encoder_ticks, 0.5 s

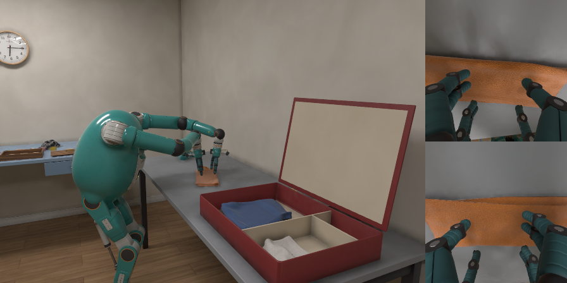R joints 92 2 -60 64 55 -94 -18, 486 155 49, 15 0 -99, -4 100 -1, 90, tips 0 -54 146, 12 53 147, -12 53 147. L joints 95 44 -77 66 -85 86 -46, 571 164 54, -14 -1 -99, 4 -100 1, 90, tips 0 54 145, 12 -53 147, -12 -53 147. Torso joints 438. Base. Camera 460 -1800 608, 5 98 -18, 100 -5 0
3096,2072,1369,2776,2677,975,1847,90,0,-54,146,12,53,147,-12,53,147,3132,2552,1167,2802,1083,3030,1526,90,0,54,145,12,-53,147,-12,-53,147,438,0,0,2048

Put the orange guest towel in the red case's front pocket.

3090,2070,1366,2772,2672,983,1847,90,0,-54,146,12,53,147,-12,53,147,3126,2547,1165,2798,1079,3023,1522,90,0,54,145,12,-52,147,-12,-53,147,438,0,0,2048
